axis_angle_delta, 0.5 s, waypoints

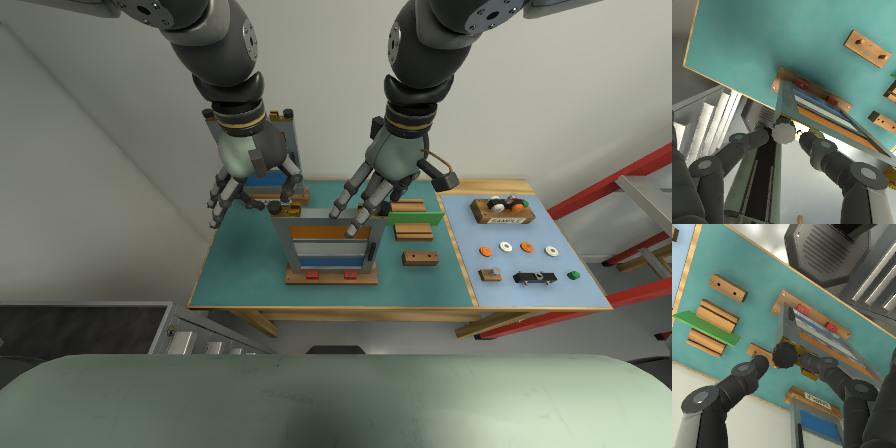R 397 -91 337, 0 -1 -100, -57 82 -1, 29, tips 0 -24 145, 23 100 132, 0 23 147, -23 99 132. L 398 117 338, 0 0 -100, 39 -92 0, 29, tips 0 24 144, 23 -99 132, 0 -23 146, -23 -99 132. Base. Head 0 55. Camera 127 0 647, 57 0 -82, 0 -100 0

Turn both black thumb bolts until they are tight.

right position: 0.0 0.0 0.0; rotation: 0.00 0.00 1.00 67.4; gripper: 3.0; thumb: 0.0 0.0 0.0; index: 0.0 0.3 -0.3; middle: 0.0 0.0 0.0; ring: 0.0 0.3 -0.2
left position: 0.0 0.0 -0.1; rotation: 0.00 0.00 1.00 67.1; gripper: 2.9; thumb: 0.0 0.0 0.0; index: 0.0 -0.3 -0.2; middle: 0.0 0.1 0.0; ring: 0.0 -0.3 -0.3
base: 0.0 0.0 0.0
